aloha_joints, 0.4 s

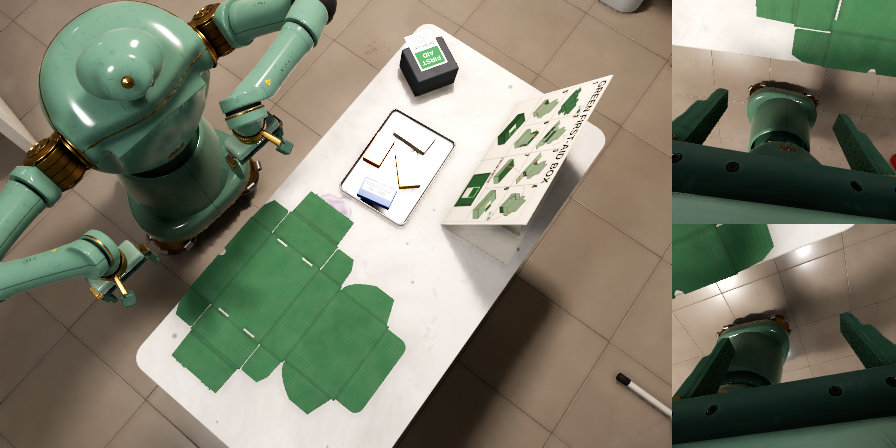R joints 152 68 -105 125 -109 122 -165, 456 -295 892, 0 0 -100, 0 -100 0, 110. L joints 153 28 -97 107 163 -112 114, 475 86 963, 0 0 -100, 0 -100 0, 110. Torso joints 90. Base. Camera 964 -163 2093, -22 21 -95, 72 69 -1
[2.670, 0.484, -1.690, 1.859, 2.851, -1.958, 1.989, 1.00, 2.646, 1.180, -1.833, 2.188, -1.897, 2.130, -2.872, 1.00, 0.090, 0.000, 0.000, 0.000]

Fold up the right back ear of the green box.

[2.670, 0.483, -1.690, 1.859, 2.851, -1.958, 1.989, 1.00, 2.645, 1.179, -1.833, 2.187, -1.897, 2.128, -2.871, 1.00, 0.090, 0.036, -0.022, 0.023]
